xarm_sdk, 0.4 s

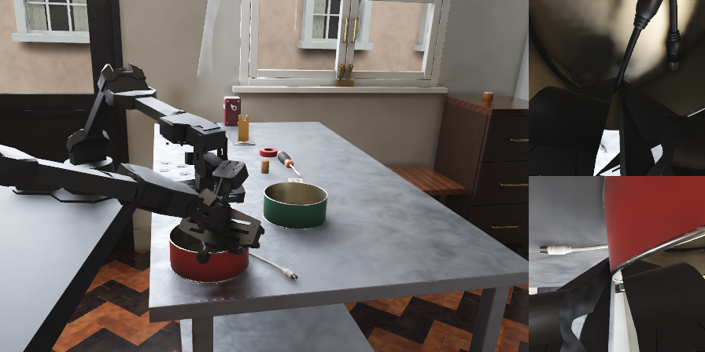R 487 19 51, 42 59 -69, -85 52 -8, 4. L 401 92 44, -12 17 -98, -95 -30 6, 4. Camera 490 -732 447, 4 95 -32, 100 -3 4
right.set_servo_cartesian([486.6, 18.7, 50.7, -173.3, 46.1, -116.6])
right.set_gripper_position(48)
left.set_servo_cartesian([401.5, 92.3, 43.7, 176.5, 11.5, -73.3])
left.set_gripper_position(53)

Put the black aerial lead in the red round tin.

right.set_servo_cartesian([486.4, 18.8, 50.7, -173.4, 46.2, -116.6])
right.set_gripper_position(0)
left.set_servo_cartesian([400.9, 91.2, 31.7, 174.7, 11.2, -69.6])
left.set_gripper_position(0)
